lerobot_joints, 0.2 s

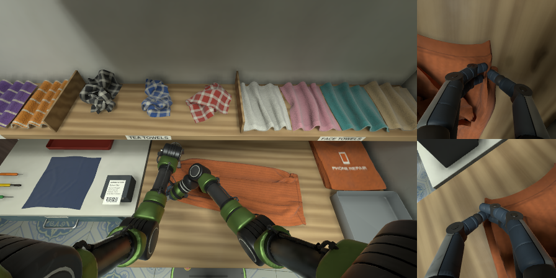R joints -35 14 60 61 -78 34, 428 200 32, 17 59 -79, 89 -44 -14, 0, tips 0 -1 144, 12 -4 144, -12 9 146. L joints -9 12 72 -13 -44 -162, 597 165 19, 1 3 -100, 100 6 1, 0, tips 0 9 145, 12 -6 147, -12 -10 146. Torso joints 738. Base. Head 0 54. Camera 106 1 933, 58 0 -81, 0 -100 0
{"right_j1.pos": -34.8, "right_j2.pos": 14.5, "right_j3.pos": 60.0, "right_j4.pos": 60.8, "right_j5.pos": -78.5, "right_j6.pos": 34.0, "right_grip.pos": 0, "right_thumb_x.pos": 0.0, "right_thumb_y.pos": -1.3, "right_thumb_z.pos": 144.0, "right_index_x.pos": 11.5, "right_index_y.pos": -3.6, "right_index_z.pos": 143.7, "right_middle_x.pos": -11.5, "right_middle_y.pos": 9.2, "right_middle_z.pos": 145.9, "left_j1.pos": -8.6, "left_j2.pos": 11.6, "left_j3.pos": 71.6, "left_j4.pos": -13.3, "left_j5.pos": -44.1, "left_j6.pos": -162.0, "left_grip.pos": 0, "left_thumb_x.pos": 0.0, "left_thumb_y.pos": 9.3, "left_thumb_z.pos": 144.6, "left_index_x.pos": 11.5, "left_index_y.pos": -6.2, "left_index_z.pos": 147.4, "left_middle_x.pos": -11.5, "left_middle_y.pos": -10.3, "left_middle_z.pos": 145.6, "t1.pos": 737.8, "forward.pos": 0.0, "left.pos": 0.0, "turn_left.pos": 0.0, "pan.pos": 0.0, "tilt.pos": 54.5}

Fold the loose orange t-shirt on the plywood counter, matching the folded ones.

{"right_j1.pos": -34.8, "right_j2.pos": 14.5, "right_j3.pos": 60.0, "right_j4.pos": 60.8, "right_j5.pos": -78.5, "right_j6.pos": 34.0, "right_grip.pos": 0, "right_thumb_x.pos": 0.0, "right_thumb_y.pos": 28.4, "right_thumb_z.pos": 122.1, "right_index_x.pos": 11.5, "right_index_y.pos": -22.7, "right_index_z.pos": 131.0, "right_middle_x.pos": -11.5, "right_middle_y.pos": -18.9, "right_middle_z.pos": 131.1, "left_j1.pos": -8.6, "left_j2.pos": 11.4, "left_j3.pos": 71.3, "left_j4.pos": -13.4, "left_j5.pos": -43.9, "left_j6.pos": -162.0, "left_grip.pos": 0, "left_thumb_x.pos": 0.0, "left_thumb_y.pos": -23.1, "left_thumb_z.pos": 123.4, "left_index_x.pos": 11.5, "left_index_y.pos": 23.0, "left_index_z.pos": 130.4, "left_middle_x.pos": -11.5, "left_middle_y.pos": 14.4, "left_middle_z.pos": 132.1, "t1.pos": 737.6, "forward.pos": -0.1, "left.pos": 0.2, "turn_left.pos": 0.0, "pan.pos": 0.0, "tilt.pos": 54.5}
